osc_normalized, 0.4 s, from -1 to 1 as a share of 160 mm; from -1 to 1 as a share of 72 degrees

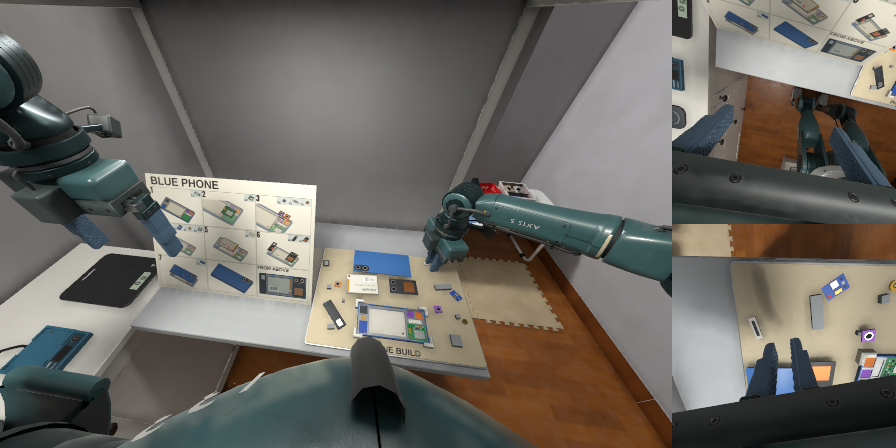R 506 -199 59, 0 0 -100, -97 -24 0, 16. L 290 324 306, 1 0 -100, 0 -100 0, 110. Base. Camera 112 10 543, 73 9 -68, 13 -99 0

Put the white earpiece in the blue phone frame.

[0.200, -0.059, -0.105, -0.006, -0.001, 0.039, 0.71, 0.000, 0.000, 0.000, 0.000, 0.000, 0.000, -1.00, 0.000, 0.000, 0.000]
